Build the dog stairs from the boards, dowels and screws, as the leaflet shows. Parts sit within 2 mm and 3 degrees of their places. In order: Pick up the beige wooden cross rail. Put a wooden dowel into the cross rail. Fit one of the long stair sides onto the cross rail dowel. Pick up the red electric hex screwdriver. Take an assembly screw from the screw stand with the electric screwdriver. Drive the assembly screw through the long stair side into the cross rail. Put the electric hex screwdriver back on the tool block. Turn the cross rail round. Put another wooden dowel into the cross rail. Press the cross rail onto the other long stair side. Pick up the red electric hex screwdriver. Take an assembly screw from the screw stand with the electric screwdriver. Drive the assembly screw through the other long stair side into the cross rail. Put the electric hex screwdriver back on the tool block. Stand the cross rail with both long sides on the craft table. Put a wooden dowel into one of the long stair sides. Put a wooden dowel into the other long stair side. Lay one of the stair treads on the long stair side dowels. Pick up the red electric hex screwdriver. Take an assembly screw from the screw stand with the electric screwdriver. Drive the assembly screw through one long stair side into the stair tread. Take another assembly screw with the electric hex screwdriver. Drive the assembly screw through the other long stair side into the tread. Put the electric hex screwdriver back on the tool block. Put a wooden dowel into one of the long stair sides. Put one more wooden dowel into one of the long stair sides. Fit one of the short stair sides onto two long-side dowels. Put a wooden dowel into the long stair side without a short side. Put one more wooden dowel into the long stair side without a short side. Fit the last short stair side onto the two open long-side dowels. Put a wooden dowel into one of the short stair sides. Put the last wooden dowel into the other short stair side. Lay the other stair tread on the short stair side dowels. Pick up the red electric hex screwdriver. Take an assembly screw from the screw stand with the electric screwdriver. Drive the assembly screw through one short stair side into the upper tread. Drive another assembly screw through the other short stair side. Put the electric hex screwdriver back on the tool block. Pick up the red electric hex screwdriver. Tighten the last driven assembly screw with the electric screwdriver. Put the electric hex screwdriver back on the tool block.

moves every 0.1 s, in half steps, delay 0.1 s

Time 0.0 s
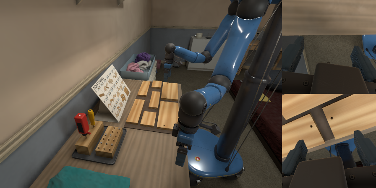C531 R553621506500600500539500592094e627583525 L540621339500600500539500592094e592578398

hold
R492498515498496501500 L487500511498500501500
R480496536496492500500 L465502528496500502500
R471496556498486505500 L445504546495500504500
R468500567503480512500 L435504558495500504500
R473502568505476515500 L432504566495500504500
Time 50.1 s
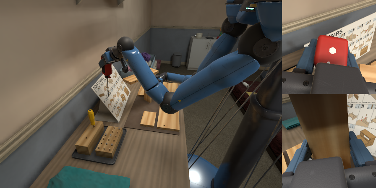C531 R514630498428500431431500572072e602606478 L450567448442556559573503568046e533591381

L545454589501528502500
L550456587501526502500
L557456586499526503500
L562460583498528501500
L565460580498528501500
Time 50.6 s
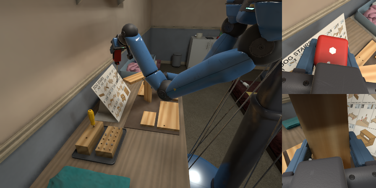C531 R514630498428500431431500572072e602606478 L466554475460555573589504545046e531580396

L569464575497528499500
L577466572496528497500
L581468568496528497500
L584470564496528497500
L588474560496528495500
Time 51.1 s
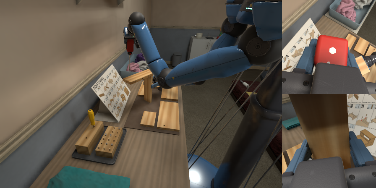C531 R514630498428500431431500572072e602606478 L487546494482558579598504520046e533571408

L591478556494528496500
L593482551494528496500
L590488544493528495500
L567508528496520495500
L536526514496510497500
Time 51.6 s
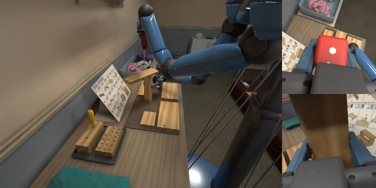C531 R514630498428500431431500572072e602606478 L511543507503563577600500496046e539565417

L512522503499504498500
L502506499
hold
hold
L499512498
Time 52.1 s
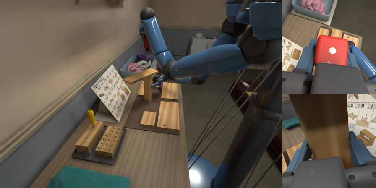C531 R514630498428500431431500572072e602606478 L513546508505563577600499494046e540566416

L497522499
R500502500 L497524499
L499522498
L499522498
L500520500
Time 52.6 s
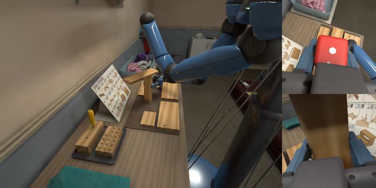C531 R514630498428500431431500572072e602606477 L512553507505563577600499494046e541571414

L500520500
L500516500
L500512500
hold
hold
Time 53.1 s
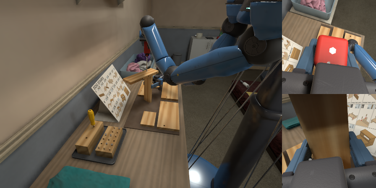C531 R514630498428500431431500572072e602606478 L512555507505563578600499494046e542572413

hold
hold
hold
hold
hold
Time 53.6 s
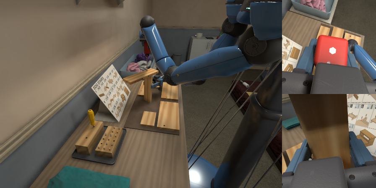C531 R514630498428500431431500572072e602606477 L513555507505563578600499495046e542572413

L498514501
L498518501
L498520501
hold
L499522503
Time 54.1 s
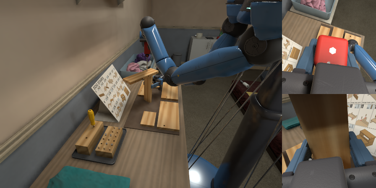C531 R514630498427500431431500573072e602606477 L513556507505562578600499495046e542573413

hold
L497522504
L497522504
L497522504
L499524503
